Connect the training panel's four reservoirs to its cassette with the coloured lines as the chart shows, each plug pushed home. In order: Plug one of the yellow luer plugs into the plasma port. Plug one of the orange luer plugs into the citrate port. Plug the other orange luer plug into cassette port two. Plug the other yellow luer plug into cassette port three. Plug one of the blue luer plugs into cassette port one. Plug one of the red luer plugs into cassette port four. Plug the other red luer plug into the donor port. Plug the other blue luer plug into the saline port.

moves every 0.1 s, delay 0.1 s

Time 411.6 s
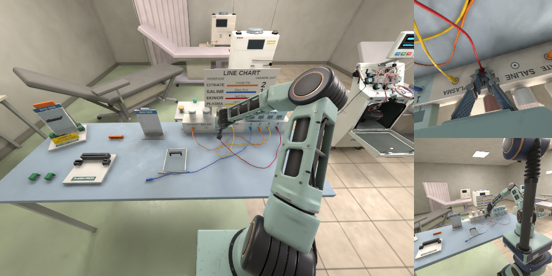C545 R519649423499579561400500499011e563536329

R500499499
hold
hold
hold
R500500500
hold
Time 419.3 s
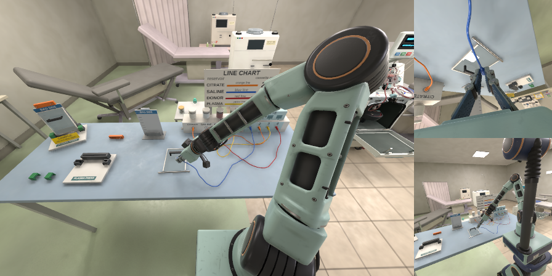C545 R467639357449581529450500413011e555517314

R528499528500517500500e512502497
R526500531500517500500e510505501
R525502533500518500500e509508506
R522503534501518500500e507511510
R520505536501518500500e506513513
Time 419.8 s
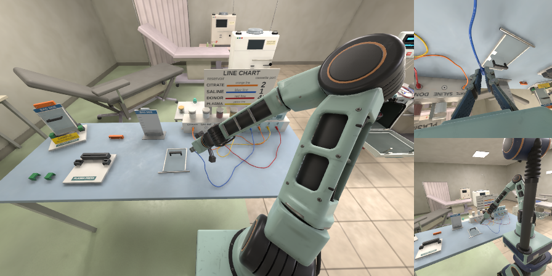C545 R483640376462580546422499437011e563520314

R518506537501518500500e504515515
R517506536502518501500
R516506536502518501500
R516506538502518501500
R514506538502517500500e494517519
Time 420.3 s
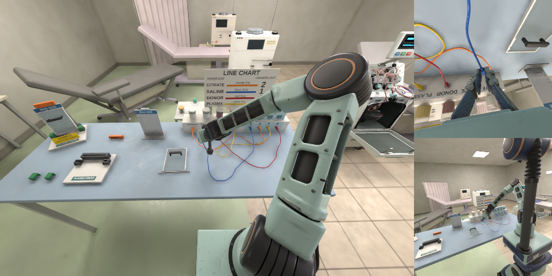C545 R492643397479579558406499467011e563529323

R513506537502518500500e492519520
R511507537502518500500e489519520
R507506533502515500500
R503505528502511500500
R501503518502506500500
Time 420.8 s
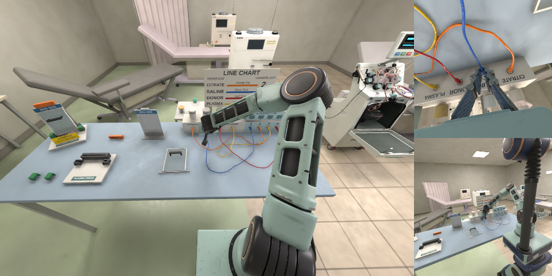C545 R497647415497577563400500496011e557538333

R500501509501502500500
R500500503
hold
R500500500
hold
R499500500
R499500501
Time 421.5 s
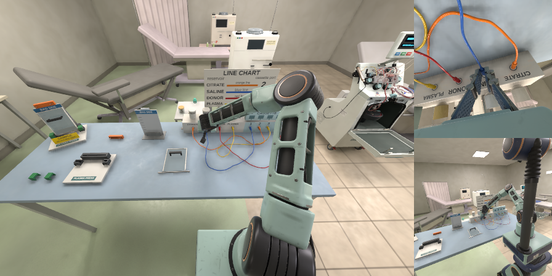C545 R497647418498577564400500498011e556539334

R498501503500501500500
R499502505
R500502506
R501502506
R501502506
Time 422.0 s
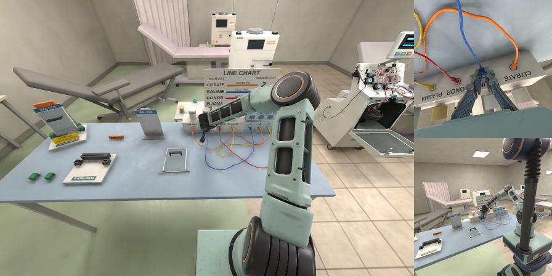C545 R496648420499577564400500499011e554541335

R501500506501500500500
R501498507502500500500e502504502
R501498509502500500500
R501498511503500500500
R501497514
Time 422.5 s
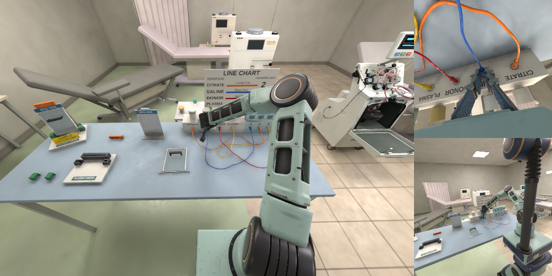C545 R496648422499577564400500498011e555542336

R501497516
R502496519504500500500
R502496521
R502497519505501500500
R502497517
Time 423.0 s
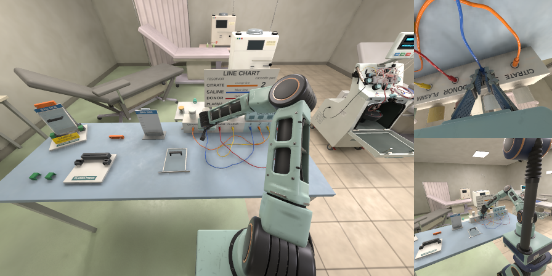C545 R496648424499577564400500498011e554543337

R502498512503500500500
R501499507502499500500
R500499502501500500500
R500500498500500500500e502501500
R500500497
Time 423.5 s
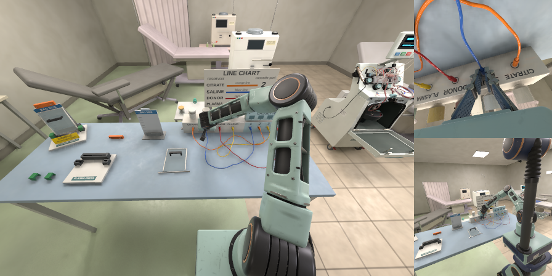C545 R496648423499577564400500499011e555542336

hold
hold
R500499499500500500500
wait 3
R500500500
hold
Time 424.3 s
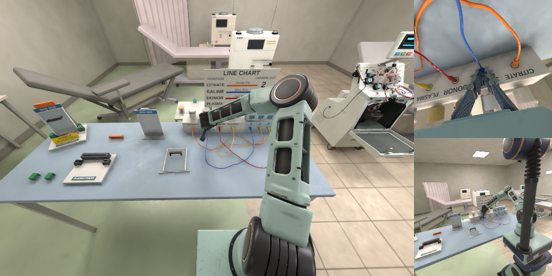C545 R496648423499576565400500498011e555543336

hold
hold
R500500500500500500519
hold
hold
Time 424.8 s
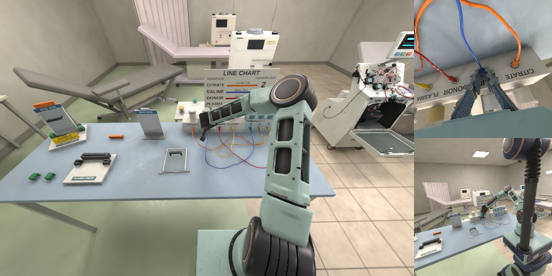C545 R496648423499576565400500498023e555543336

hold
R500498498
R500492489499500500500
R500486480
R500481472
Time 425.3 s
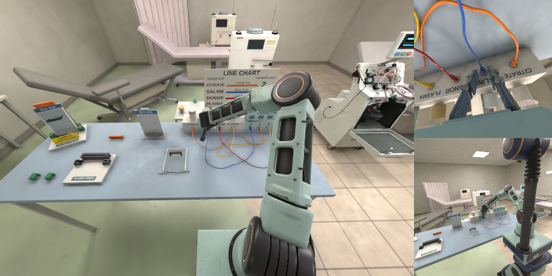C545 R496645418499577564400500498030e555538333

R500479468500500500520e505475480
R500479464e505475478
R501482464499500499500e503475477
R501485466e501477478
R500487471e500481481
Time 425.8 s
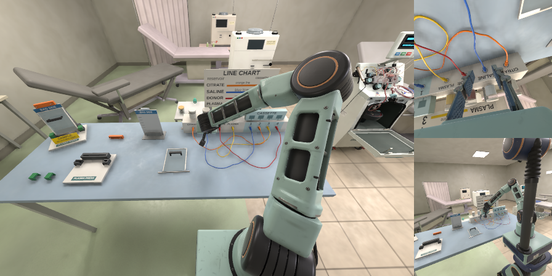C545 R497634400499577564400500498050e557525322

R500490476
R500493483
R500496491
hold
hold
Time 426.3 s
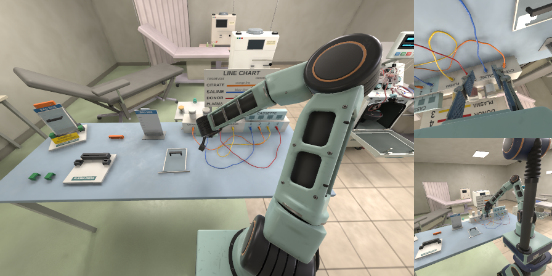C545 R497631392499577564400500498050e557519316

hold
hold
hold
hold
hold
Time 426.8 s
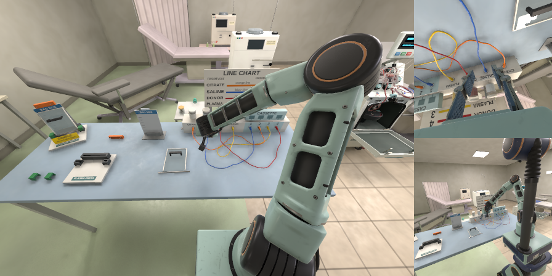C545 R497631392499577564400500498050e557520316

hold
hold
hold
hold
hold
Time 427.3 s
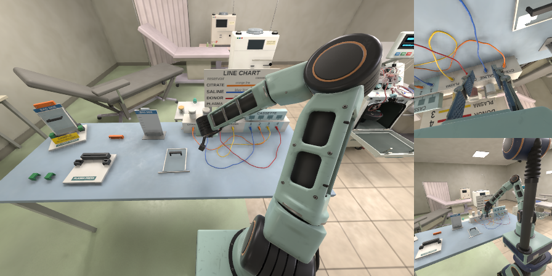C545 R497631392499577564400500498050e557520316

done
